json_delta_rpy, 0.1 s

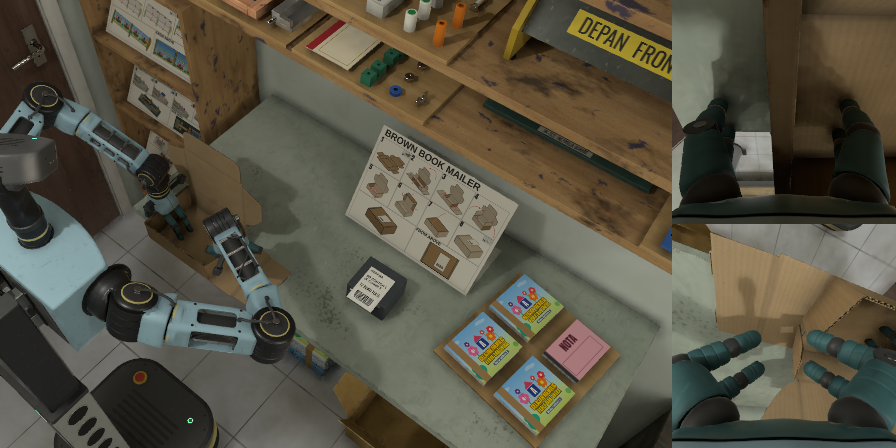R 415 -162 97, 23 10 -97, -34 94 2, 40, tips 19 -28 112, 19 28 113, -19 28 113, -19 -28 113. L 415 113 14, 0 -1 -100, 1 -100 1, 112, tips 19 67 131, 19 -67 131, -19 -66 131, -19 66 131. Base. Camera -184 -880 1541, 48 33 -82, 61 -79 4

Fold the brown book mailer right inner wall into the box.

{"right": {"position": {"x": 1.7, "y": -8.6, "z": 0.1}, "rotation": {"roll": 4.1, "pitch": -4.2, "yaw": -2.7}}}
